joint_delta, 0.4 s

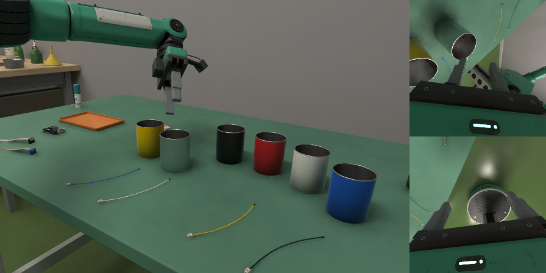R joints 112 10 -91 80 -69 97 -109, 576 46 223, 0 0 -100, 0 -100 0, 110. L joints 30 107 -42 73 149 -105 -10, 350 681 152, 1 -72 -69, 25 -67 70, 45. Torso joints 493. Camera 330 17 302, 13 93 -33, 99 -13 3

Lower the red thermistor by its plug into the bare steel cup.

L498496534478492468516500
